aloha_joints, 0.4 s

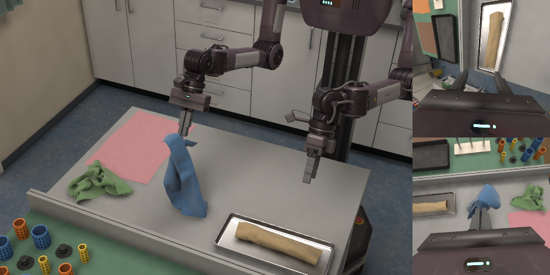R joints 18 -3 16 97 0 -82 -16, 621 -316 1110, 53 -1 -85, -1 -100 1, 3. L joints 30 5 -24 83 -33 -81 -33, 633 71 1087, 47 0 -88, -88 0 -47, 60. Torso joints 944. Base. Camera 1717 272 2069, -71 -33 -62, -42 91 -1
[0.517, 0.086, -0.416, 1.449, -0.583, -1.406, -0.582, 0.55, 0.322, -0.060, 0.282, 1.685, -0.008, -1.439, -0.279, 0.03, 0.944, 0.000, 0.000, 0.000]

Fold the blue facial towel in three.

[0.517, 0.084, -0.415, 1.451, -0.584, -1.409, -0.582, 0.55, 0.323, -0.060, 0.283, 1.688, -0.008, -1.441, -0.280, 0.05, 0.944, 0.000, 0.000, 0.000]
